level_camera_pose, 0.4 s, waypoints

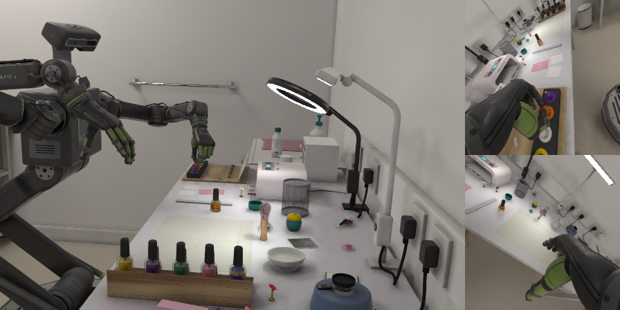R -296 252 1115, 0 100 0, 100 0 -9, 96, tips 15 -12 123, 21 106 124, 4 106 125, -13 107 122, -28 104 102. L -123 405 1732, -13 99 -8, -44 1 90, 0, tips 18 -36 106, 19 -54 108, 7 -43 70, -10 -41 63, -21 -40 56. Base. Camera 455, 1 21 98, 100 -3 0
R426563529500600500600500491096t500500500i500500500m500500500r500500500l500500500 L469601683487599492456501590000t500500500i500500500m500500500r500500500l500500500 B500500500

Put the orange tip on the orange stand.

L469601683487599492456501590005t500505501i500495500m500500501l501500500
